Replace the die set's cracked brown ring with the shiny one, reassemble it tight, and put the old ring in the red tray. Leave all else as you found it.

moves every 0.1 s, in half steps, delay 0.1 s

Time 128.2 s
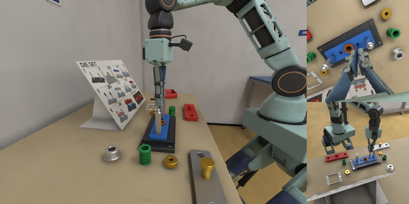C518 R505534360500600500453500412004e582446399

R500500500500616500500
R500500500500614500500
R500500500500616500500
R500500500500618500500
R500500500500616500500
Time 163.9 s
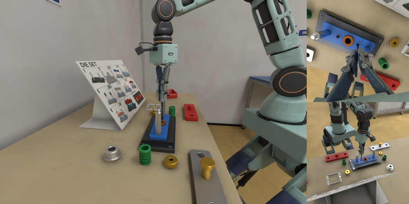C518 R509535378500600500443500582004e591439392

R500502500500382500500
R500502500500382500500
R500502500500384500500
R500502500500382500500e494514536
R500502500500382500500
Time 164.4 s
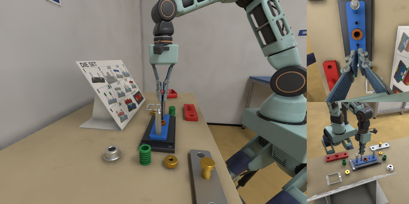C518 R508535378500600501401500486004e590441399

R500502500500382500500
R500502500500382500500
R500502500500382500500e487528550
R500502500498392500500
R500502502498432500500
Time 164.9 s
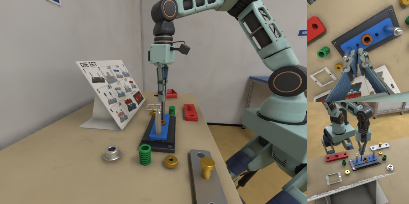C518 R509535378499600501467501406004e588446410

R500500500498474500500
R500494500
R500488500500508500500
R500488500500550500500
R500496498500592500500
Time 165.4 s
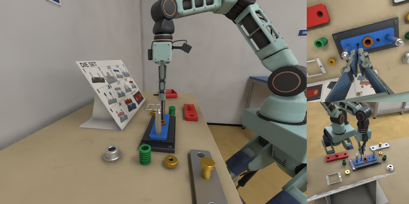C518 R509534378499600500480500402004e588449414

R498498498500612500500
R500500500500614500500
R500500502500616500500
R500500500500616500500e505486468
R500500500500616500500
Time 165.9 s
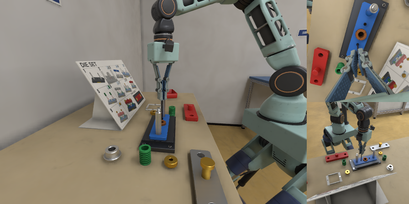C518 R508534378499600501405500469004e590442402

R502500500498616500500
R500500500498618500500
R500500500500616500500
R500500500500616498500
R502500500500616500500
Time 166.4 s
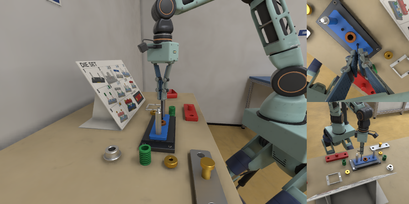C518 R508534378500600500422500563004e591440394

R500500500500616500500e501498486
R500500500500616500500
R500500500500616500500
R500500498500618500500
R500500500500616500500
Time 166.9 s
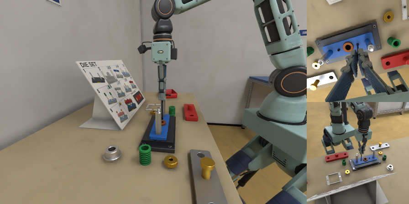C518 R509534378501600500532500595004e591439389

R500500500500614500500
R500500500500616502500
R500500500500618502500
R500500500500616500500e501498494
R500500500498618500500
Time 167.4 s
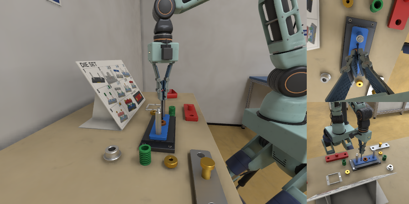C518 R509534378500600500597500526004e592438384

R500500502500618500500
R500500500500608500500
R498502500500568500500
R500504500500524500500
R500508500
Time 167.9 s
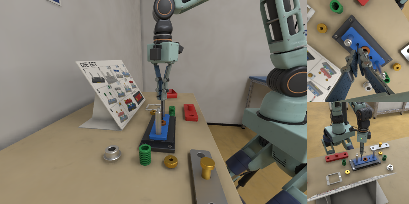C518 R508534378500600499576500435004e592438382

R500510500
R500508500500500500500
hold
hold
R500504500500450500500
R500504500500402500500
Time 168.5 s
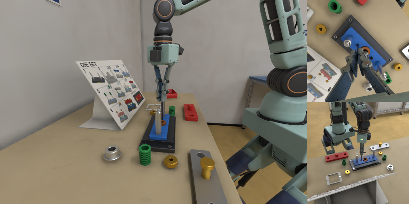C518 R508535378500600499576500435004e592438382

R500504500500384500500
R500504500500384500500
R500504500500382500500e496504520
R500504500500382500500
R500504500500380500500
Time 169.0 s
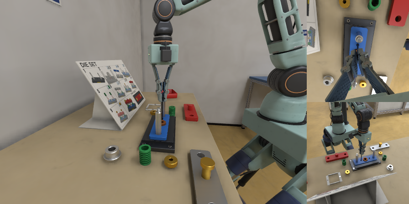C518 R508535378500600500596500529004e591438385

R500504500500382500500
R500504500500382500500
R500504500500380500500e497506524
R500504500500382500500
R500504500500384500500
